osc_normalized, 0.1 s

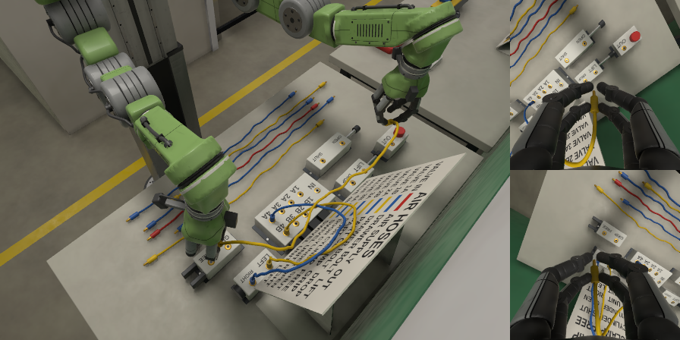R 644 -302 304, -7 -5 -100, -55 84 0, 4, tips 18 -10 146, 18 10 146, -18 12 147, -18 -12 147. L 700 227 304, -6 6 -100, 66 75 0, 4, tips 18 10 147, 18 -10 147, -18 -12 147, -18 12 147. Base. Camera 903 -415 939, -41 38 -83, 69 72 -1

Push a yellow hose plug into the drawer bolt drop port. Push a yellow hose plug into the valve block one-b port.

[0.029, 0.142, -0.002, 0.028, -0.055, -0.045, 0.93, 0.000, 0.000, 0.000, 0.000, 0.000, 0.000, 0.000, -0.006, 0.000, 0.000, 0.000, 0.000, 0.027, -0.025, -0.003, -0.039, -0.044, 0.056, 0.95, 0.000, 0.000, 0.000, 0.000, 0.000, 0.000, 0.000, 0.011, -0.005, 0.000, -0.008, -0.005, 0.000, 0.000, 0.000]
